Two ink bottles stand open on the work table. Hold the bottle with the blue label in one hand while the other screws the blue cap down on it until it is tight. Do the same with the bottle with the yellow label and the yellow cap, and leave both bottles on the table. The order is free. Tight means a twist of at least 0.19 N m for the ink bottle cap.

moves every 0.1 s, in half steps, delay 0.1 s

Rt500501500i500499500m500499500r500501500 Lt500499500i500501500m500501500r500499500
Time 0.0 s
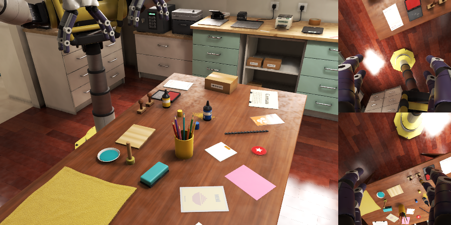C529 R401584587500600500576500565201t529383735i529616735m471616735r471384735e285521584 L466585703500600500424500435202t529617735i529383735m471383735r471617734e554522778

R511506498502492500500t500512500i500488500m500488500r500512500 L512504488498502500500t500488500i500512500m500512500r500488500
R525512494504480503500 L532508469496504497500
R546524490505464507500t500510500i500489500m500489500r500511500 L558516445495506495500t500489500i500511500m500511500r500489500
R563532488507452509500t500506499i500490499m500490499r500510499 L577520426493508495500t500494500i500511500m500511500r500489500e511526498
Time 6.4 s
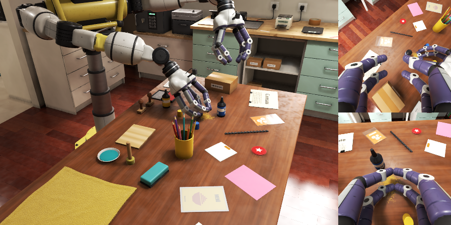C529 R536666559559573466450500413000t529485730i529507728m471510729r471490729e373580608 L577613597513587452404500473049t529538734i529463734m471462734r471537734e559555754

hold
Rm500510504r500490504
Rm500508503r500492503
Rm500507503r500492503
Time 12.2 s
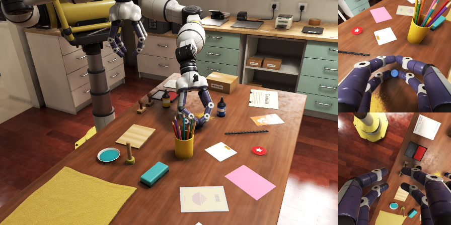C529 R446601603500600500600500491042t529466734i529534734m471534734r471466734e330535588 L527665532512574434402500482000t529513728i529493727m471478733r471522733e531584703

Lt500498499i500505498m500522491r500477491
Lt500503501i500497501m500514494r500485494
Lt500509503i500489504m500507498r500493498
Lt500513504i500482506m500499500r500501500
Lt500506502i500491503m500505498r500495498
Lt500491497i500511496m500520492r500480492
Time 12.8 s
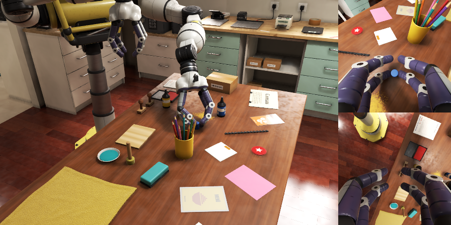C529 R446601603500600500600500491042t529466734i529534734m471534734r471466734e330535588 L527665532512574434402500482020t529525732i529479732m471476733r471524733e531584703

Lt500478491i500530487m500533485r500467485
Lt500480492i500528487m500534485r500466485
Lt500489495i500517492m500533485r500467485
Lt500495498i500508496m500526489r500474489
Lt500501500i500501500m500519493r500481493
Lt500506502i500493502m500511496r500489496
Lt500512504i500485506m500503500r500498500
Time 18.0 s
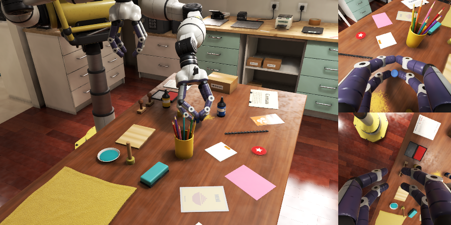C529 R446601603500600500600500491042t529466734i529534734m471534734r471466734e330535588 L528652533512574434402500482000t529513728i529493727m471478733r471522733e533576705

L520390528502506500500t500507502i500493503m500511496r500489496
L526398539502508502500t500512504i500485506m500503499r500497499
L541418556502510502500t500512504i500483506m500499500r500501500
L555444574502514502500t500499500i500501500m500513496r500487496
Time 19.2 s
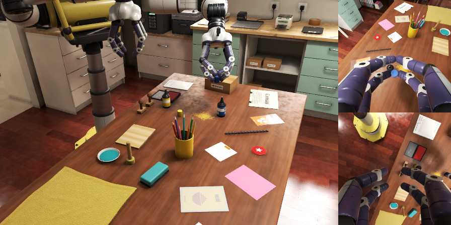C529 R446601603500600500600500491042t529466734i529534734m471534734r471466734e330534588 L557626577494574433401501510000t529515729i529491727m471478733r471522733e560571753

L533528546502510502500t500506503i500491504m500505499r500495499
L523528534502506502500t500491497i500512495m500520492r500480492
L510516514t500478491i500530486m500534484r500466484
L503508505t500480491i500528486m500534483r500466483
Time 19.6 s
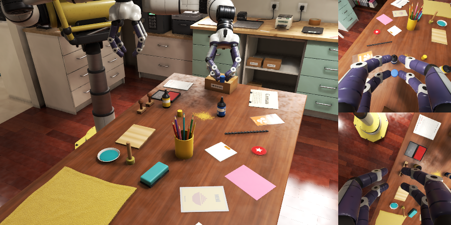C529 R446601603500600500600500491042t529466734i529534734m471534734r471466734e331534588 L563631586489574434401500517006t529518731i529486729m471478733r471522733e562575759

L500500500t500489494i500516492m500533484r500467484
Lt500495498i500508497m500526489r500474489
Lt500501500i500501500m500518493r500482493
Lt500507502i500492503m500511496r500490496
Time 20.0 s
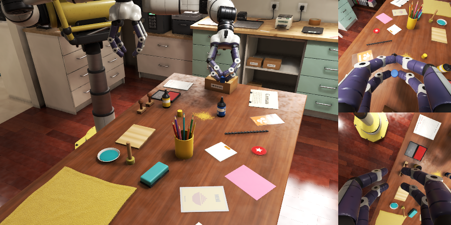C529 R446601603500600500600500491042t529466734i529534734m471534734r471466734e331534588 L563631586489574434401500517000t529513729i529493727m471478733r471522733e562575759

Lt500512503i500485505m500502499r500498499
Lt500512504i500483506m500499500r500501500
Lt500502501i500497501m500508497r500491497
Lt500487496i500517493m500523491r500477491
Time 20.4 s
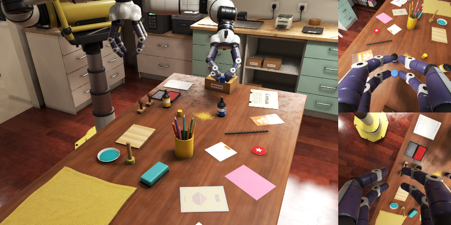C529 R446601603500600500600500491042t529466734i529534734m471534734r471466734e331534588 L563631586489574434401500517019t529524732i529480731m471476733r471524733e562575759

Lt500476490i500532485m500535484r500465484
Lt500481492i500526488
Lt500490495i500515493m500532485r500468485
Lt500496498i500506497m500525489r500475489
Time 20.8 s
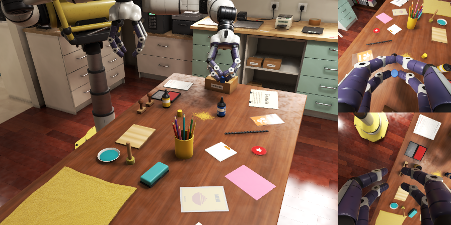C529 R446601603500600500600500491042t529466734i529534734m471534734r471466734e331534588 L563631586489574434401500517000t529513728i529493726m471478733r471522733e562575759

Lt500502501i500498501m500517494r500483494
Lt500507503i500490504m500509497r500491497
Lt500512504i500483507m500501500r500499500
Lt500507502i500489504m500505498r500495498
Lt500493497i500510496m500520492r500480492
Lt500479492i500529487m500533485r500467485
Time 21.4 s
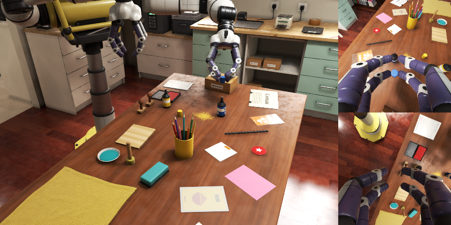C529 R446601603500600500600500491042t529466734i529534734m471534734r471466734e331534588 L563631586489574434401500517018t529523732i529479732m471477733r471523733e562575759

Lt500480492i500528487m500534484r500466484
Lt500490496i500515493m500532486r500468486
Lt500497498i500506497m500524490r500476490
Lt500502501i500498501m500516494r500484494
L498502489t500508503i500490504m500508497r500492497
L496504473t500513504i500483506m500500501r500500501
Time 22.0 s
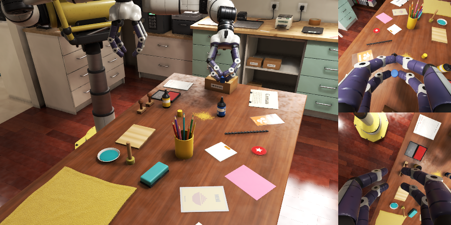C529 R446601603500600500600500491042t529466734i529534734m471534734r471466734e331534588 L563631586489574434401500517000t529514729i529492727m471478733r471522733e562575759

L492506450t500506502i500491503m500507498r500493498
L489506433t500491496i500511495m500521491r500479491
L486506425t500478491i500530486m500535483r500465483
L487506423m500534484r500466484e470496424
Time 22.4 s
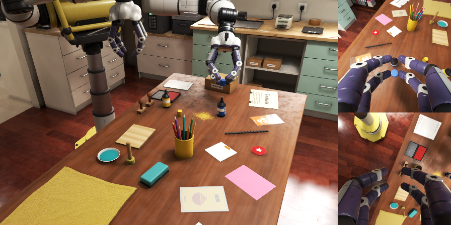C529 R446601603500600500600500491042t529466734i529534734m471534734r471466734e331534588 L562632577488574434402499517013t529521731i529483730m471477733r471523733e559576750

L490508429t500490496i500516493e471492432
L490510439t500496498i500507497m500525489r500474489e473502443
L493512456t500502500i500499500m500518493r500482493e480504460
L498520477t500507503i500492504m500510497r500490497
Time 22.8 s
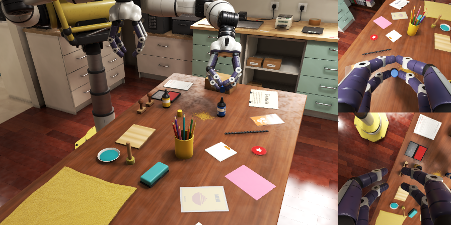C529 R446601603500600500600500491042t529466734i529534734m471534734r471466734e331535588 L559634562487575435402498518000t529513728i529493727m471478733r471522733e552576732

L503518492t500512504i500484506m500502500r500498500
L502512500t500511504i500484506m500499500r500501500
Lt500497499i500503498m500514494r500486494
Lt500482493i500524489m500528487r500472487
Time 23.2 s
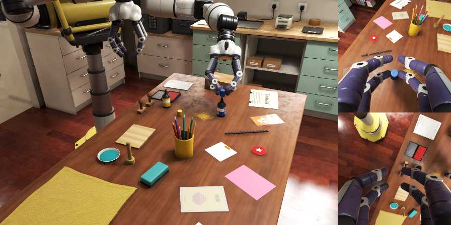C529 R446601603500600500600500491042t529466734i529534734m471534734r471466734e331535588 L559637560488575434401499517019t529524732i529480732m471476734r471524734e552577732

Lt500477491i500531485m500534484r500466484
Lt500485494i500522490
Lt500493497i500511495m500529488r500471488
Lt500499499i500503499m500521492r500479492
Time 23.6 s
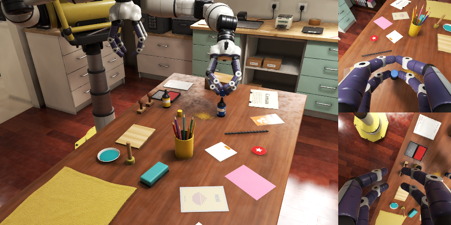C529 R446601603500600500600500491042t529466734i529534734m471534734r471466734e331535588 L559637560489574434401500517000t529513729i529493727m471478732r471522732e552577732

Lt500505501i500495502m500513496r500487496
Lt500510503i500487505m500505499r500495499
Lt500513505i500482507m500499501r500501501
Lt500503501i500495502m500508497r500492497
Lt500488496i500516494m500523491r500477491
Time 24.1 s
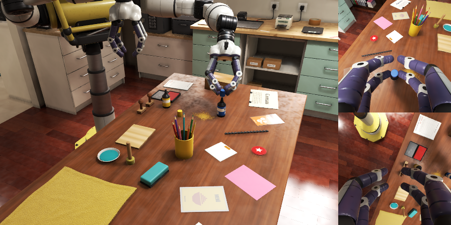C529 R446601603500600500600500491042t529466734i529534734m471534734r471466734e331535588 L559637560489574434401500517015t529523732i529482731m471477733r471523733e552577732

Lt500477490i500532485m500535484r500465484
L500504500t500482492i500526487
L500508500t500489495i500516491
L500516500t500496498i500507496m500526489r500474489
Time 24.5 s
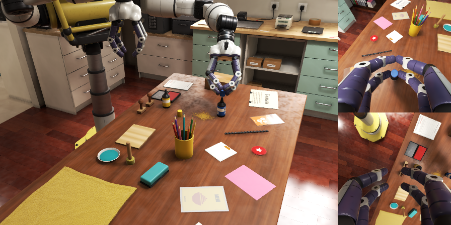C529 R446601603500600500600500491042t529466734i529534734m471534734r471466734e331535588 L559638560489574434401500517000t529513728i529493727m471478733r471522733e552577732

L500520500t500501500i500499500m500518493r500482493
L500522500t500507503i500491504m500510497r500490497
L500520500t500512505i500484506m500502500r500498500
L500520500t500512504i500484506m500499500r500501500
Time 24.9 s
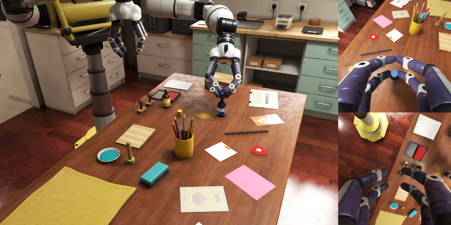C529 R446601603500600500600500491042t529466734i529534734m471534734r471466734e331535588 L559642560489574434401500517003t529517730i529488729m471477733r471523733e552579732

L500516500t500497499i500504498m500514494r500486494
L500512500t500482493i500524489m500529487r500472487
L502508500t500477491i500532485m500535484r500466484
L502506500i500521490m500533485
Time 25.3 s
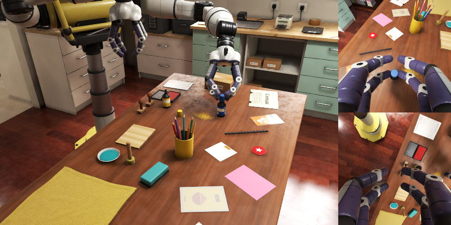C529 R446601603500600500600500491042t529466734i529534734m471534734r471466734e331535588 L559645560489574434401500517000t529513729i529492727m471478733r471522732e552581732

L503504496t500492496i500512495m500529487r500470487
L499500496t500498499i500504499m500521492r500478492
L496502497t500504501i500496502m500513495r500486495
L496502501t500510503i500488504m500505498r500494498
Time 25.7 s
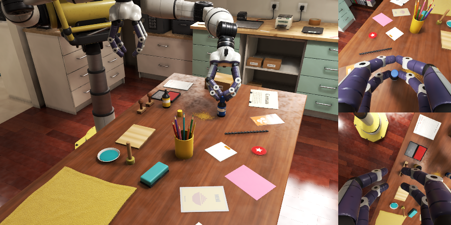C529 R446601603500600500600500491042t529466734i529534734m471534734r471466734e331535588 L559645559489574434401500517000t529514729i529492727m471478733r471523733e551581731

L497502506t500513505i500482507m500499501r500501501
L499502506t500505502i500492503m500507498r500493498
L503502505t500489496i500513495m500521492r500479492
L504502501t500477490i500531485m500535484r500465484
